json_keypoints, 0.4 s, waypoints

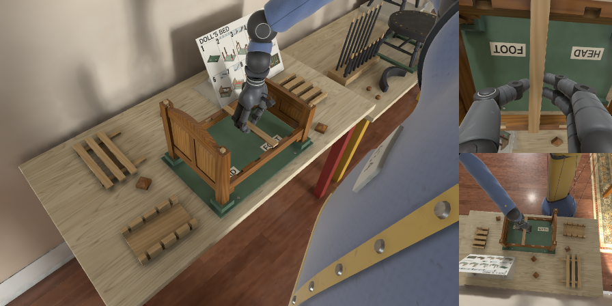R 470 -615 882, 2 4 -100, 39 92 5, 20, tips 0 -21 175, 15 21 177, -15 22 177. Base. Camera 206 165 1694, 26 -59 -77, -91 -42 2
{"arm": {"points": [467.5, -620.0, 1001.4, 462.1, -633.4, 880.6, 477.8, -596.5, 882.4], "thumb": [0.0, -20.9, 174.9], "index": [15.2, 21.4, 176.9], "middle": [-15.2, 21.9, 176.9]}, "base": [0.0, 0.0, 0.000]}

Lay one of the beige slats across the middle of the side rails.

{"arm": {"points": [468.0, -619.1, 997.4, 465.1, -626.6, 877.0, 474.8, -603.3, 878.0], "thumb": [0.0, -2.1, 166.9], "index": [15.2, 6.3, 171.7], "middle": [-15.2, 6.3, 171.6]}, "base": [0.0, 0.5, 0.000]}
